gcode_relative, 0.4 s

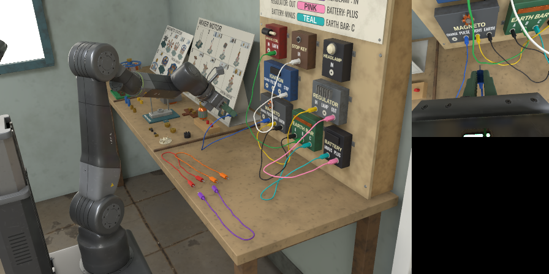R 599 168 976, 70 -6 -71, -7 -100 1, 12. Base. Camera -46 -1096 1541, 36 83 -42, 91 -42 -6

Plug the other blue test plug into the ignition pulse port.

G91 G1 X81.2 Y27.6 Z46.1 A-0.1 B0.1 C2.4 S0.3
